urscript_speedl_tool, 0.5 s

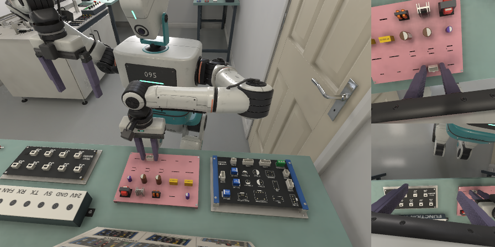R -345 342 524, 0 100 0, 97 0 -25, 128. L -134 549 417, -1 100 0, -100 -1 8, 35. Base. Camera 583, -1 69 73, 100 1 0

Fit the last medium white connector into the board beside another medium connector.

speedl(in_tool([0.000, 0.000, 0.000, 0.00, 0.00, 0.00]), a=5) # right
rq_move(0) # right
speedl(in_tool([0.000, -0.001, 0.006, 0.00, -0.02, 0.00]), a=5) # left
rq_move(221) # left
set_base([0.000, 0.000, 0.000])
